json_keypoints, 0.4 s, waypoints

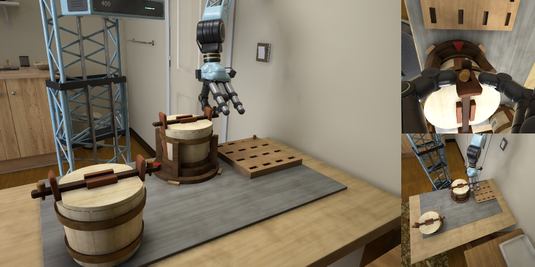R 555 101 204, 17 -11 -98, 92 -35 20, 31, tips 0 -29 158, 30 123 159, 0 26 160, -30 124 158. Base. Camera 1129 -683 471, -59 73 -34, 77 63 3
{"arm": {"points": [534.7, 113.7, 321.1, 532.0, 109.7, 198.5, 578.9, 91.9, 208.7], "thumb": [0.0, -28.7, 158.1], "index": [30.3, 122.7, 158.9], "middle": [0.0, 25.8, 160.0], "ring": [-30.3, 123.6, 158.0]}, "base": [0.0, 0.0, 0.000]}

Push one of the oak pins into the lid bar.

{"arm": {"points": [523.4, 150.1, 319.2, 533.4, 116.9, 201.6, 578.6, 102.1, 220.7], "thumb": [0.0, -28.7, 158.4], "index": [30.3, 125.2, 157.0], "middle": [0.0, 25.3, 159.9], "ring": [-30.3, 125.2, 156.9]}, "base": [-0.1, -0.2, 0.000]}
